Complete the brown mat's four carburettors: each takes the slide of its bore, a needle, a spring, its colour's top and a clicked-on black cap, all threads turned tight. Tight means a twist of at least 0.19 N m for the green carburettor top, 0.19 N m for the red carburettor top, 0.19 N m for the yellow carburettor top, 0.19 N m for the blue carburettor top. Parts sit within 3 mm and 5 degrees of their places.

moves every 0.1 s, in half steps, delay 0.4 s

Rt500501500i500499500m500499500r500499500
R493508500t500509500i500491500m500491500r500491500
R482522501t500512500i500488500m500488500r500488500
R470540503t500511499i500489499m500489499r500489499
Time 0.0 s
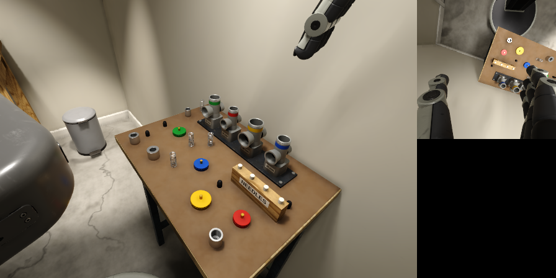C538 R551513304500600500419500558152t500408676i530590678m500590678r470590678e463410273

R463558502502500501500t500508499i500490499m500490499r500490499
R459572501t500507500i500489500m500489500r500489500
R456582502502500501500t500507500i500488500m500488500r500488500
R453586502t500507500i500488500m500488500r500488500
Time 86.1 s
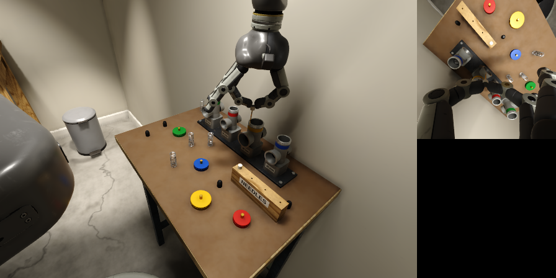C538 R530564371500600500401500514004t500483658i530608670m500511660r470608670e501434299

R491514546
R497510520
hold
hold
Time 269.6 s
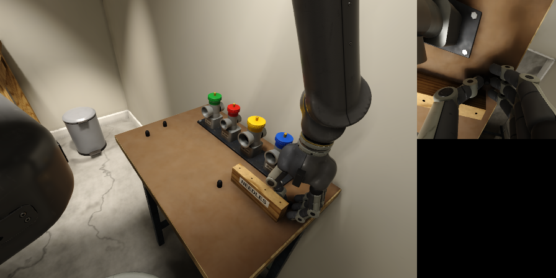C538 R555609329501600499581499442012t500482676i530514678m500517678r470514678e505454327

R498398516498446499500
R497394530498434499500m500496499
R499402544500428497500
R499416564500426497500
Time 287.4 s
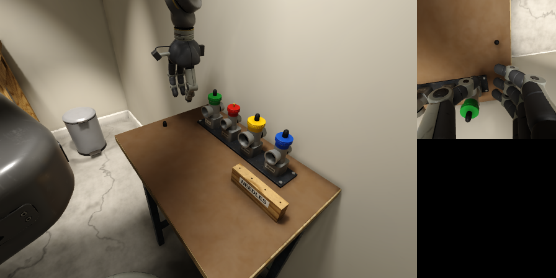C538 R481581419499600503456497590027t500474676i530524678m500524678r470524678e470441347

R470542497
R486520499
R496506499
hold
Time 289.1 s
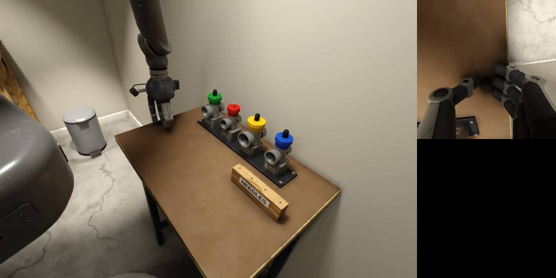C538 R462609418500600501456499590027t500474676i530524678m500524678r470524678e461458362

Ri500495500m500495500r500496500
Rt500503501
Rt500504500i500496500m500495500r500495500
Rt500499500i500499500m500499500r500501500
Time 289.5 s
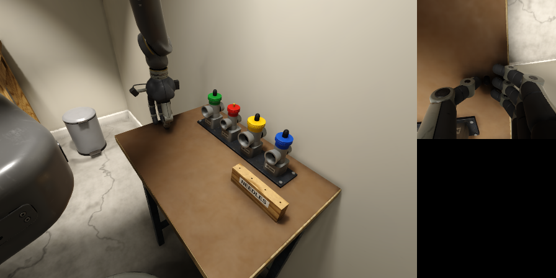C538 R462609418500600501456499590021t500477675i530521678m500522678r470521678e461458362

Rt500503499i500498499m500498499r500499500
Rt500504498m500498499r500499499
R500488500i500499499
R501466498i500499500m500497499
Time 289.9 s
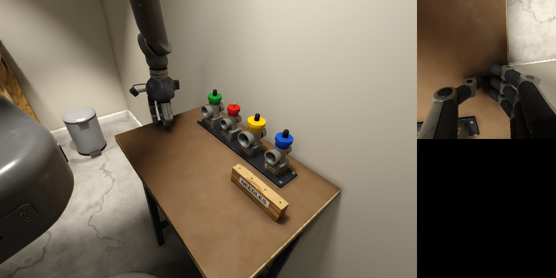C538 R462609418500600501456499590012t500481676i530515678m500517678r470515678e461458362

R510438497t500503499
R525412494502500501500m500496499
R545406487502500501500
R567414481502500501500
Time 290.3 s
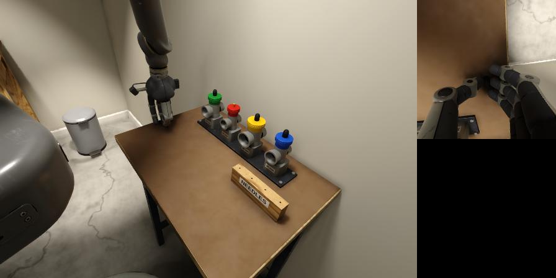C538 R462607418500600501456499590011t500482675i530513677m500517678r470515677e460457362

R585428474502500501500
R597442471
R604454469500500503500
R606458470
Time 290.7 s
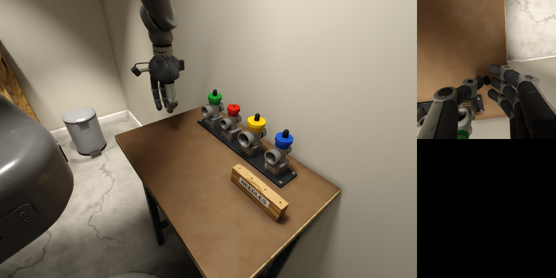C538 R469589416499600502456498590011t500483675i530513677m500517678r470514677e463445353

R606460470502500501500
R606460470t500502500
R606466470502500501500
R603478470
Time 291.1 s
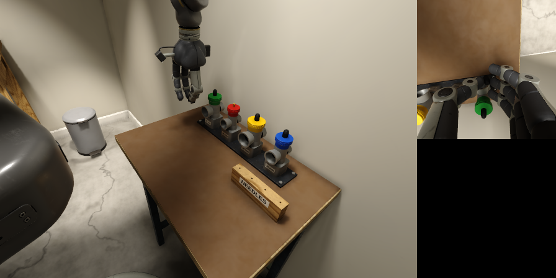C538 R494575409498600504456496590011t500483675i530513677m500517678r470514677e476437339

R582496474t500503499i500499500
R552516484501500498500m500495498r500499500
R525522494
R507514498
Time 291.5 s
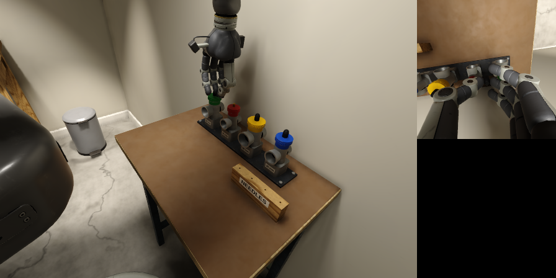C538 R517568402497600505456494589011t500482675i530513677m500517678r470514677e485436331

hold
hold
hold
R500508500498500499500
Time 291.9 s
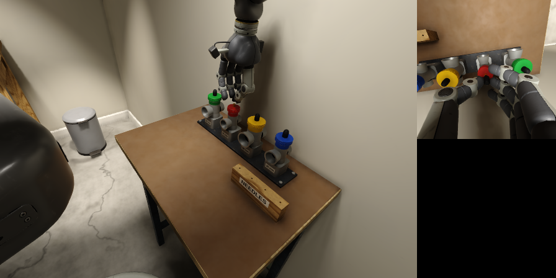C538 R524571400497600506456494589011t500483675i530512677m500517678r470514677e489439330

R500518500
R500522500498500499500
R503520500
R501512498
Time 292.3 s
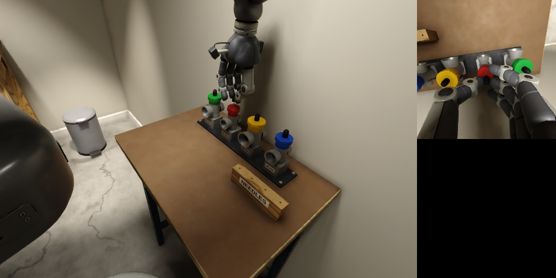C538 R524571400498600506456494589011t500483675i530512677m500517678r470514677e489439330

hold
hold
hold
R500498500t500502499m500497499
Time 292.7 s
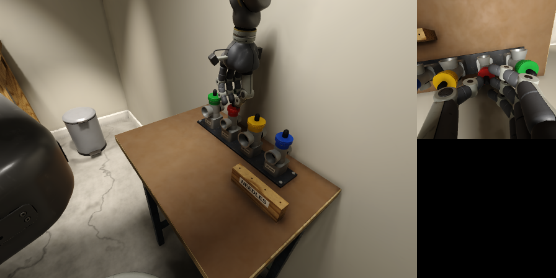C538 R524576400498600504456495589011t500483675i530512677m500517678r470514677e490441332

R500496500t500501500m500499500
R500494500t500499500i500501500m500501500r500501500
R500492500t500498500i500503500m500502500r500503500
R500476500t500496500i500504500m500503500r500504500
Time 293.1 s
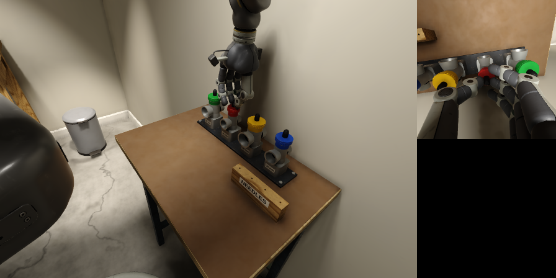C538 R524576400498600504456495589011t500483675i530512677m500517678r470514677e490441332

R500464500t500495500i500505500m500504500r500505500
R500472500t500495500i500507500r500505500
Ri500507501r500505501
hold
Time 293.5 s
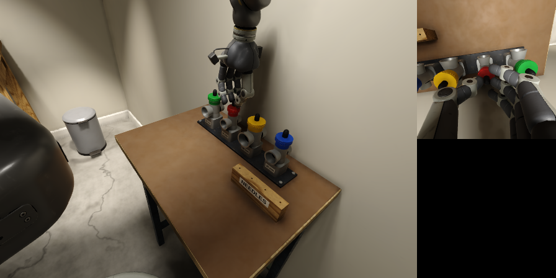C538 R524574400498600504456495589014t500481675i530513677m500518678r470515677e489441332

hold
R492500511t500504500i500496500m500495499r500497500
R481500525502500501500i500495500m500494499r500496500
R472500537i500495500r500496500
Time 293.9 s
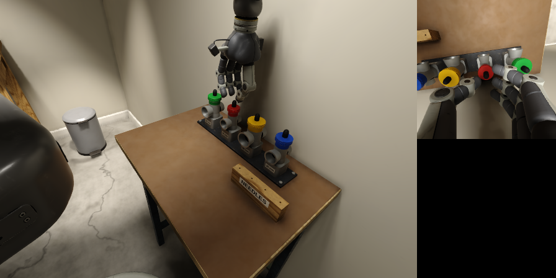C538 R524570400498600505456495589022t500476676i530521678m500522679r470521677e488438330

R469498541502500501500t500504500i500495500m500495500r500496500
R466498545502500501500t500504500i500495500m500496500r500496500
R465500546503500502500t500504500i500495500m500496500r500496500
R466500545t500504500i500495500m500495500r500496500
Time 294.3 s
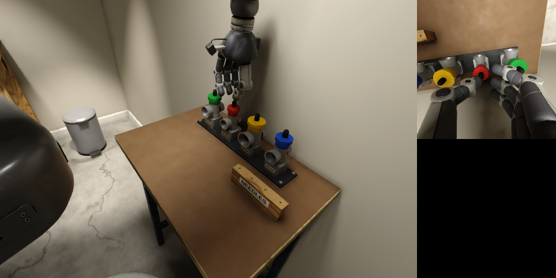C538 R522570404498600505456495589016t500479676i530518678m500518678r470519678e487439331

R470498540t500504500i500495500r500496500
R477500530503500500500t500504500i500495500m500496500r500496500
R482502524t500504500i500496500m500495500r500495500
R490508513502500501500t500504500i500497500r500495500
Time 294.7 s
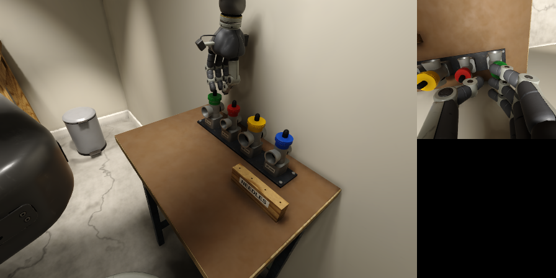C538 R513570415497600506456493589006t500483675i530512678m500513678r470514678e484442337

R498516503t500504500
R500524500t500501500m500499500r500499500
R500528500t500503499i500498499m500497499r500499500
R498530499t500505498i500496499m500496499r500498499
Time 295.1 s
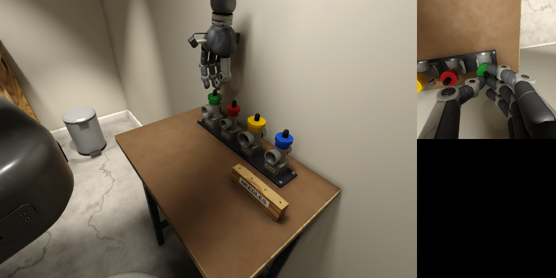C538 R509570420497600507456492589000t500487676i530508678m500509678r470510678e483443340

R500538497
R500546497
R498552499
R498554499
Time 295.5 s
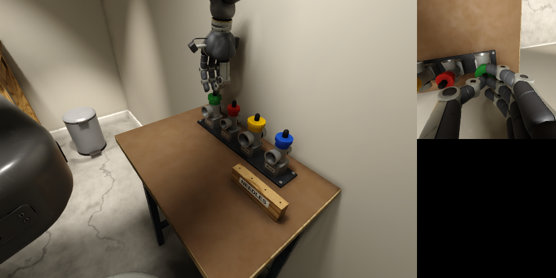C538 R509573421497600508456491589000t500489675i530506678m500508678r470507678e484445342

R498552499
hold
hold
R498506499
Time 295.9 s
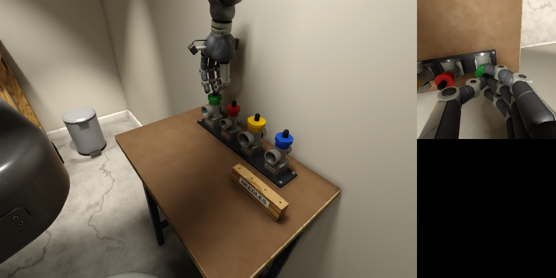C538 R510574420497600509456490589000t500489674i530503677m500510677r470506677e484446342

R501468496
R515466476m500495499
R533478450i500501500m500495498
R550496430t500505498m500494498r500499500
R557504428i500500499
R550502435t500506497i500499499r500498499
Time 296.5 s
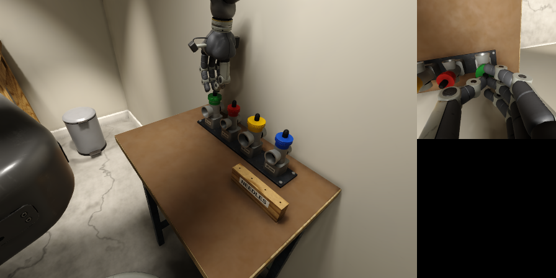C538 R510572420496600508456491589000t500490675i530503677m500509679r470506677e483444340

R537502448t500507497m500493497
R521510473i500499500
R506520492t500505498i500500501m500494497
R499526502t500501500i500502501m500496499r500502501
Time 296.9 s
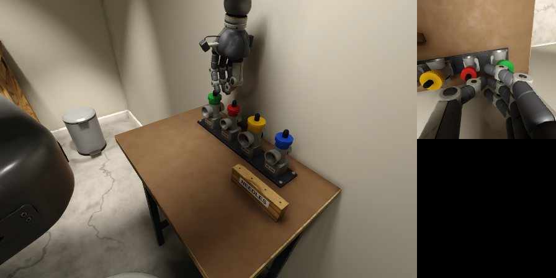C538 R519569407496600508456491589000t500490675i530503677m500509679r470505677e487439332

R499526502t500500499m500497499
R500528500t500502499i500499500m500495499
R498538499t500503499i500499500m500494498
R497546498
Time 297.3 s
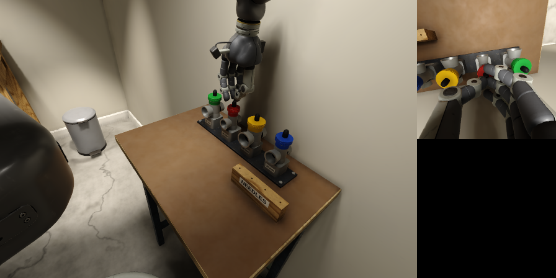C538 R524572400496600508456491589000t500490675i530503677m500509679r470504676e491439329

R497550498
R496550499t500501501
hold
hold
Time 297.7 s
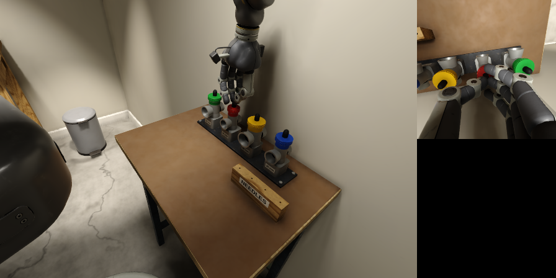C538 R525574400497600508456491589000t500491673i530503677m500512680r470506677e491440330

hold
R492500504
R496462499
R513462480t500501501m500489497
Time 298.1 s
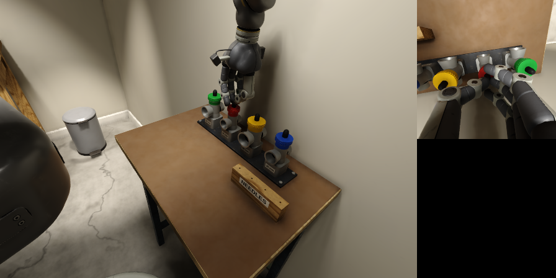C538 R525575400497600509456491589000t500494671i530503677m500517681r470506677e492441330

R533476450i500501500m500493498
R551496433t500503499m500493497r500499499
R557504428t500504499i500500499
R548504436t500505498
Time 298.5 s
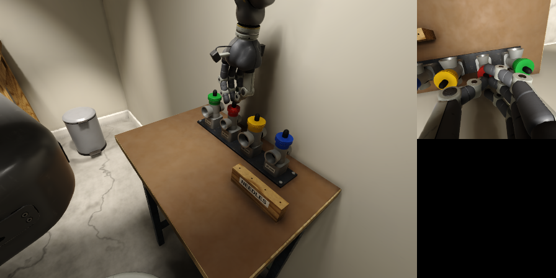C538 R525572400496600508456491589000t500491674i530503677m500510679r470506677e490439328

R536502449t500505498i500499499m500492497r500499500
R519510472t500506498i500499500r500499500
R506518492t500503499i500500501m500492497
R500526500t500499500i500502501m500495498r500502501
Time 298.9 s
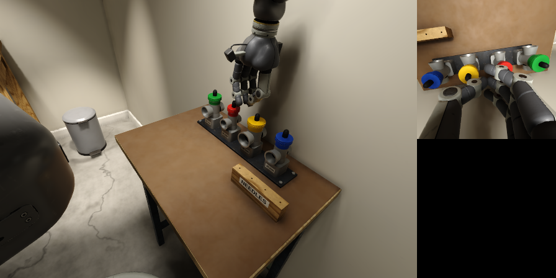C538 R534569387496600508456491589000t500491674i530503677m500510680r470505676e494436320

R500528503m500495498
R500530500t500501500i500499500m500494498r500501501
R498538499m500494498
R498546499
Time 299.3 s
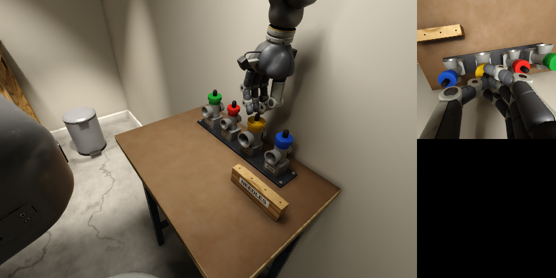C538 R539571380496600508456491589000t500492674i530502677m500510680r470504676e497436317

R497554500
R497554500
hold
hold
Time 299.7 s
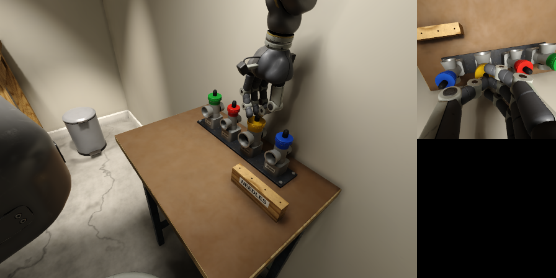C538 R540573380497600508456491589000t500493673i530503677m500511679r470505677e498438318

R496506502
R498468499
R517466478
R533478450t500502500i500502500
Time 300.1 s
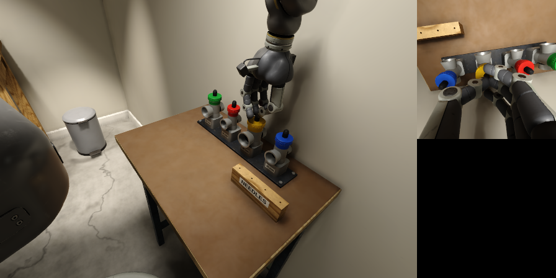C538 R540574380497600509456491589000t500494672i530502677m500512679r470505677e498438318

R549498432t500503499m500493497r500499500
R557506428i500501500
R548504436t500504498r500499499
R535502451i500499499m500492496r500499499
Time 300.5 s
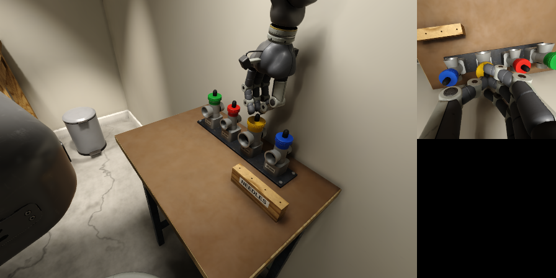C538 R541569379496600508456492589000t500492674i530502677m500510680r470505677e496436315

R519508472t500505498m500491496r500498499
R506518492t500501500i500501500m500494497r500501500
R500526500t500499501i500502501m500495498r500502501
R499528502
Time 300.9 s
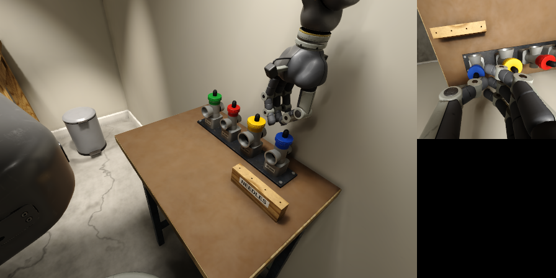C538 R552569364496600508456491589000t500492674i530503677m500511680r470504677e500435307

R500530500t500501500i500499501m500493498r500501501
R500538500i500498500
R499546502
R499554502
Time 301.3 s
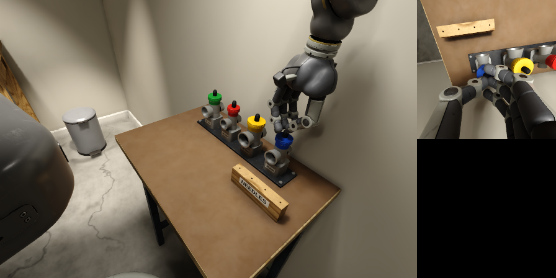C538 R555573360496600508456491589000t500492674i530503677m500510679r470504677e503437306

R499554502
hold
hold
R498512503t500496503i500503501m500494499r500503500
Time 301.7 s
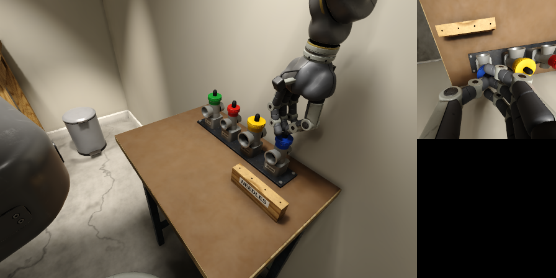C538 R555574360497600508456491589000t500494673i530503677m500512679r470505678e504438306

R493474502498496503500t500482504i500517502m500508500r500516501
R477450497497476500500t500472503i500532501m500517499r500527501
R456438492497452498500t500468501i500527500m500524499r500531500
R446454489496440495500t500475501i500520500m500520500r500523500
